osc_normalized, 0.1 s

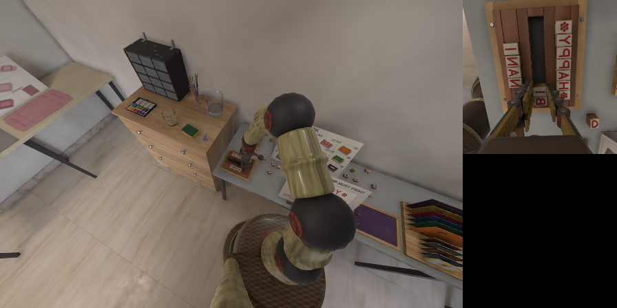R 505 159 47, 0 0 -100, 94 -34 0, 25. Base. Camera 45 202 960, 50 6 -86, 12 -99 0

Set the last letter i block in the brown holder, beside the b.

[-0.001, -0.003, -0.005, 0.000, 0.000, 0.000, 0.69, 0.000, 0.000, 0.000]
